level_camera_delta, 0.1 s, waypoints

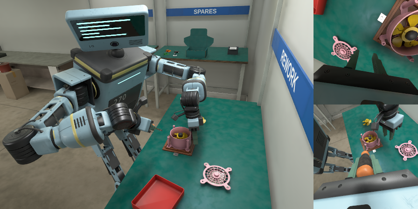R -66 494 702, 38 67 64, 86 0 -51, 30. L 147 636 778, 10 98 -19, 12 17 98, 39. Base. Camera 751, -3 49 87, 100 6 0

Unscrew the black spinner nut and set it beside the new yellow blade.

R500499501500500500470 L490500517506527497500 B500500500
